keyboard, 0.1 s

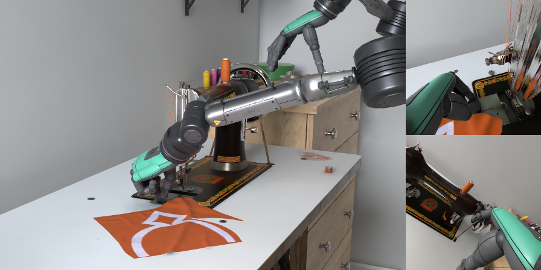R 214 156 1468, 0 100 0, -91 0 42, 96, tips 15 -12 123, 21 106 124, 4 106 125, -13 107 122, -28 104 102. L -79 383 1220, 13 91 40, 95 1 -31, 0, tips 18 -42 124, 17 -50 125, 6 -44 70, -10 -40 62, -21 -39 56. Camera 399, 0 21 98, 100 -1 0

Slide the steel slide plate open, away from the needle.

L> a3 s7
